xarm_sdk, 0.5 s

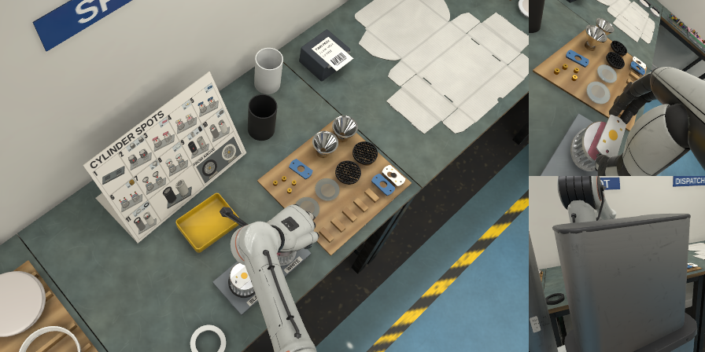R 431 -358 119, 3 -1 -100, -12 -99 0, 66, tips 22 22 176, 34 109 178, 9 109 178, -15 61 79, -31 60 72. Base. Camera 156 124 1566, 27 -36 -89, -75 -66 4
arm.set_servo_cartesian([431.5, -358.2, 118.8, 179.7, -1.5, -6.9])
arm.set_gripper_position(410)
arm.move_thumb(22.4, 22.4, 176.4)
arm.move_index(33.7, 109.5, 177.8)
arm.move_middle(9.0, 109.4, 177.8)
arm.move_ring(-14.8, 61.1, 79.2)
arm.move_little(-31.4, 59.7, 72.2)
base.move(0.0, 0.0, 0.0)

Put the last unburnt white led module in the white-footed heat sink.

arm.set_servo_cartesian([430.9, -358.8, 105.4, 179.9, -1.1, -6.0])
arm.set_gripper_position(318)
arm.move_thumb(23.6, 32.7, 175.3)
arm.move_index(32.9, 103.8, 177.1)
arm.move_middle(9.0, 105.0, 176.9)
arm.move_ring(-15.1, 61.6, 78.7)
arm.move_little(-30.7, 59.6, 72.3)
base.move(0.0, -0.1, 0.0)
